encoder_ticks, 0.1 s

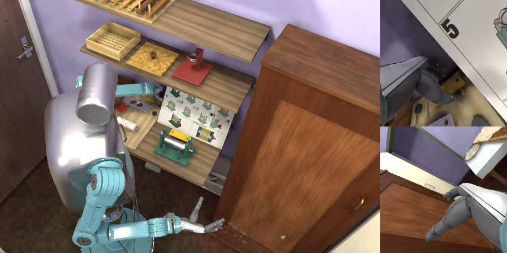R joints -26 3 24 132 40 -24 85, 395 -348 312, 87 48 14, 50 -81 -31, 96, tips 15 -12 123, 21 106 124, 4 106 125. L joints 1 41 -4 83 5 -57 63, 414 542 47, 5 5 -100, -63 -77 -7, 51, tips 15 -14 124, 21 -80 125, 4 -80 125. Torso joints 487. Base. Camera 44 -839 1534, 26 58 -77, 95 -31 8
1748,2088,2323,3553,2506,1777,3013,96,15,-12,123,21,106,124,4,106,125,2059,2512,2000,2992,2107,1397,2760,51,15,-14,124,21,-80,125,4,-80,125,487,0,0,2048

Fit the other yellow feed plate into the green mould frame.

1748,2088,2323,3553,2506,1777,3013,96,15,-12,123,21,106,124,4,106,125,2065,2503,1995,2969,2099,1414,2760,52,15,-13,124,21,-81,125,4,-80,125,487,0,0,2048
